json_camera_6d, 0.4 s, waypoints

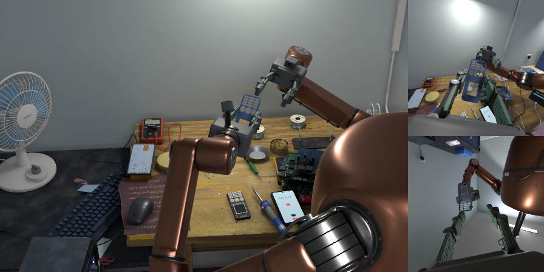R 183 -111 1687, -37 43 -82, 90 40 -19, 62. L 105 -52 1613, 29 -36 89, 94 30 -18, 46. Camera 1230, -2 -82 -57
{"right": {"position": [0.183, -0.111, 1.687], "rotation": [-0.248, 0.807, 0.536, 0.897, 0.400, -0.188], "gripper": 0.062}, "left": {"position": [0.105, -0.052, 1.613], "rotation": [0.202, -0.882, -0.427, 0.936, 0.302, -0.181], "gripper": 0.046}}

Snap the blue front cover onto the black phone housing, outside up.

{"right": {"position": [0.215, -0.127, 1.696], "rotation": [-0.249, 0.807, 0.536, 0.899, 0.398, -0.182], "gripper": 0.062}, "left": {"position": [0.103, 0.006, 1.679], "rotation": [0.126, -0.984, -0.127, 0.981, 0.143, -0.132], "gripper": 0.034}}
